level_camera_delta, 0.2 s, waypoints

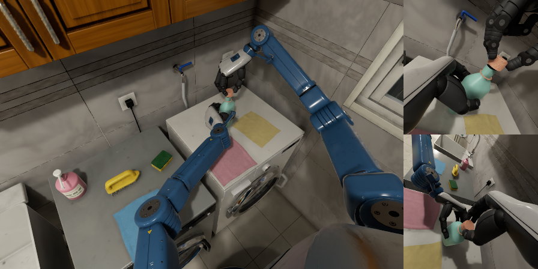R 136 692 829, 0 100 -1, -98 0 -21, 29, tips 22 39 177, 34 88 178, 9 91 178, -15 61 79, -31 59 72. L 132 833 830, 57 44 69, 77 0 -64, 56, tips 21 -28 176, 29 -104 178, 6 -105 178, -18 -103 173, -39 -102 155. Camera 949, 0 78 62, 100 0 0

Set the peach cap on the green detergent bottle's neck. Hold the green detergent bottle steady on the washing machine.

R498503503501500501485t502531490i498486496m499484493r500501500l501500500 L500500500500500500485t501469493i500517497m500509498r500504499l500500500
